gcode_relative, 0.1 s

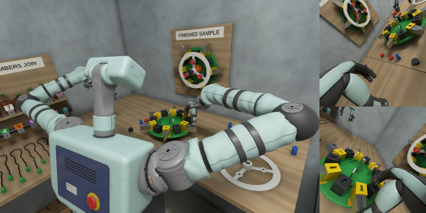R 493 -131 965, -5 24 -97, 72 68 13, 71, tips 13 -2 105, 20 81 106, 6 81 106. L 468 367 1019, -1 -1 -100, -82 57 0, 49, tips 13 -9 104, 20 -70 105, 5 -70 105. Base. Camera -178 -394 1363, 77 49 -41, 49 -87 -11

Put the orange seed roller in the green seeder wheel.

T1 G91 G1 X12.4 Y-19.8 Z-4.1 A-1.1 B-0.1 C-1.6 S72.8
T2 G91 G1 X0.1 Y-0.4 Z0.1 A0.0 B0.0 C0.0 S48.4
